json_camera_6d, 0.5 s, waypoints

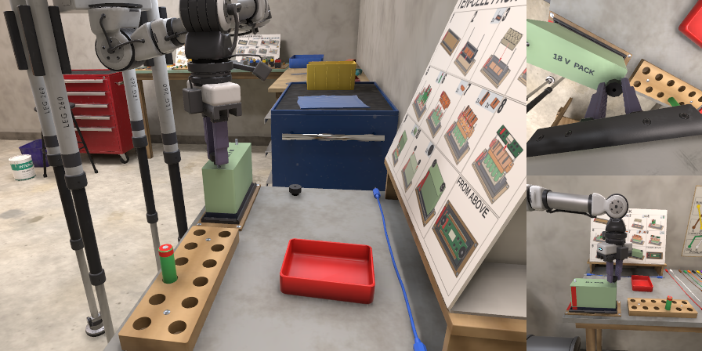R -77 -36 627, 3 93 37, 50 31 -81, 24. Camera 327, -3 -93 -37
{"arm": {"position": [-0.077, -0.036, 0.627], "rotation": [0.867, -0.209, 0.452, 0.497, 0.309, -0.811], "gripper": 0.024}}

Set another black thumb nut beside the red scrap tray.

{"arm": {"position": [-0.072, -0.056, 0.610], "rotation": [0.889, -0.194, 0.414, 0.457, 0.319, -0.830], "gripper": 0.021}}
